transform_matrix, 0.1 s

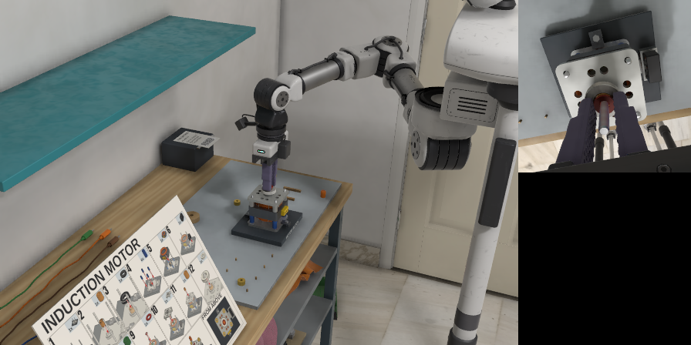R 619 10 953, 0 1 -100, -1 -100 -1, 18. Base. Camera 102 1380 1733, 33 -83 -46, -93 -38 2
matrix: 1.000 -0.010 -0.004 0.619 -0.010 -1.000 0.009 0.010 -0.004 -0.009 -1.000 0.953; gripper: 0.018
base: 0.000 0.000 0.000

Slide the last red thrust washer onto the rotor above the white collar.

matrix: 1.000 -0.011 0.000 0.620 -0.011 -1.000 0.008 0.010 -0.001 -0.008 -1.000 0.948; gripper: 0.014
